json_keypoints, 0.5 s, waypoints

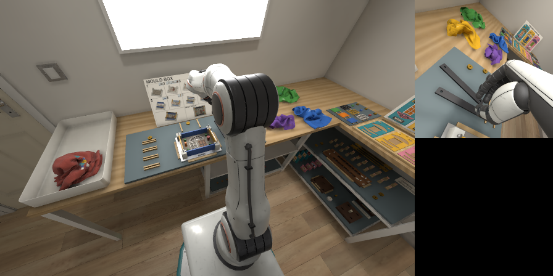R 600 -169 117, -4 -1 -100, -4 -100 1, 11, tips 21 50 177, 34 83 178, 9 83 178, -15 57 94, -31 55 85. Base. Camera 17 129 669, 64 -23 -74, -34 -94 0
{"arm": {"points": [605.8, -167.7, 237.0, 601.1, -153.6, 116.9, 599.7, -184.7, 117.4], "thumb": [21.3, 50.3, 176.6], "index": [33.9, 82.6, 178.5], "middle": [8.8, 82.9, 177.7], "ring": [-14.7, 56.8, 93.8], "little": [-30.7, 55.3, 84.8]}, "base": [0.0, 0.0, 0.000]}

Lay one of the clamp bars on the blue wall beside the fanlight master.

{"arm": {"points": [618.2, -181.1, 206.6, 614.4, -165.9, 86.7, 612.8, -196.8, 86.8], "thumb": [21.3, 50.9, 176.1], "index": [33.8, 82.3, 178.0], "middle": [8.8, 82.8, 177.8], "ring": [-13.7, 56.8, 93.8], "little": [-29.9, 55.6, 84.3]}, "base": [0.2, 0.1, 0.000]}
